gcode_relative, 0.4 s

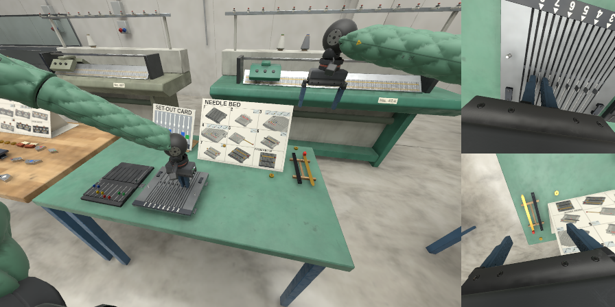R 803 -184 369, 0 0 -100, 0 100 0, 110. L 579 311 55, 0 0 -100, 1 100 0, 12. Base. Head 12 37. Camera 149 19 589, 78 16 -60, 20 -98 0

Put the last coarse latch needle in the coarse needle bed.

T1 G91 G1 X0.0 Y-1.3 Z-0.2
T2 G91 G1 X-0.1 Y29.8 Z22.1 A0.5 B-0.3 C0.5 S11.8
